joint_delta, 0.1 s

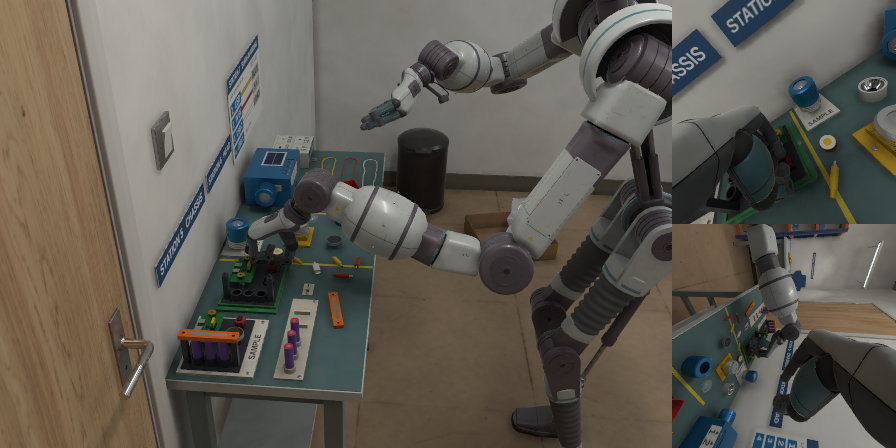R joints 43 50 -36 136 38 -47 -42, 610 -82 1073, 85 6 -53, 0 100 10, 12, tips 21 35 153, 23 81 154, 9 54 92. L joints 44 13 -10 87 11 -74 9, 818 235 830, 0 0 -100, -100 0 0, 3, tips 24 -40 133, 27 -72 136, 9 -54 88. Torso joints 518. Base. Camera 504 1614 1807, 10 -85 -52, -99 -11 -1

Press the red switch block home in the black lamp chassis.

R500500500500500500500499t500500500i500500500m500500500 L500500500501500499500497t500498500i500502500m500500501 B500500500
